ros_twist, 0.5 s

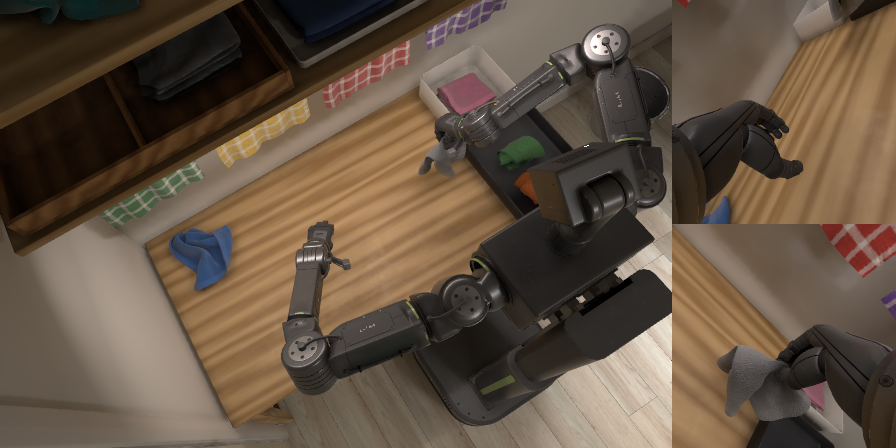R 473 -65 1028, 0 0 -100, 100 7 0, 0, tips 12 36 103, 18 48 106, 3 48 106, -11 41 102, -23 42 92. L 431 332 931, 6 -4 -100, -82 57 -7, 42, tips 12 -12 104, 18 -67 105, 3 -67 105, -10 -67 102, -23 -69 92. Base. Camera -59 452 2288, 36 -11 -93, -52 -85 -10

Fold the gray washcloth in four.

right_twist: {linear: {x: -0.069, y: 0.091, z: -0.043}, angular: {x: 0.00, y: 0.00, z: 0.02}}
right_gripper: {position: 0.000}
right_thumb: {thumb_x: 0.000, thumb_y: 0.000, thumb_z: 0.000}
right_index: {index_x: 0.000, index_y: 0.000, index_z: 0.000}
right_middle: {middle_x: 0.000, middle_y: 0.000, middle_z: 0.000}
right_ring: {ring_x: 0.000, ring_y: 0.000, ring_z: 0.000}
right_little: {little_x: 0.000, little_y: 0.000, little_z: 0.000}
left_twist: {linear: {x: 0.000, y: 0.001, z: 0.000}, angular: {x: 0.00, y: 0.00, z: 0.00}}
left_gripper: {position: 0.042}
left_thumb: {thumb_x: 0.000, thumb_y: 0.000, thumb_z: 0.000}
left_index: {index_x: 0.000, index_y: 0.000, index_z: 0.000}
left_middle: {middle_x: 0.000, middle_y: 0.000, middle_z: 0.000}
left_ring: {ring_x: 0.000, ring_y: 0.000, ring_z: 0.000}
left_little: {little_x: 0.000, little_y: 0.000, little_z: 0.000}
cmd_vel: {linear: {x: 0.000, y: 0.000}, angular: {z: 0.000}}
